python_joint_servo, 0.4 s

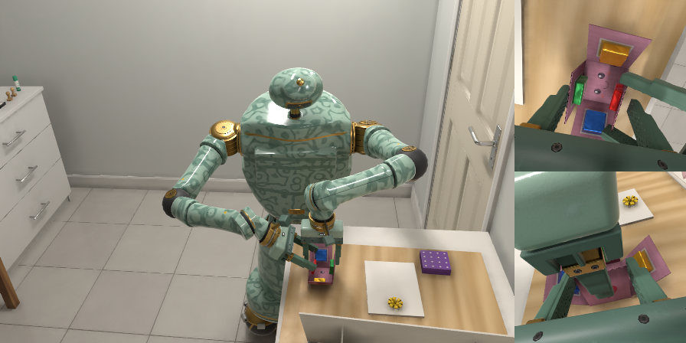R joints 91 27 -71 94 -93 56 -47, 586 58 78, 6 86 -51, 100 -7 0, 64. L joints 124 21 -99 86 -110 106 27, 587 84 74, 1 1 -100, -4 -100 -1, 74. Torso joints 142. Base. Camera 1632 53 1005, -85 -11 -52, -9 99 -5
right.servo_j([1.591, 0.473, -1.237, 1.637, -1.618, 0.973, -0.814])
right.gripper.move(0.064)
left.servo_j([2.167, 0.365, -1.736, 1.496, -1.919, 1.849, 0.478])
left.gripper.move(0.074)
torso.move(0.142)
base.move(0.000, 0.000, 0.000)

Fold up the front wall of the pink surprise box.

right.servo_j([1.590, 0.474, -1.237, 1.638, -1.618, 0.973, -0.814])
right.gripper.move(0.099)
left.gripper.move(0.055)
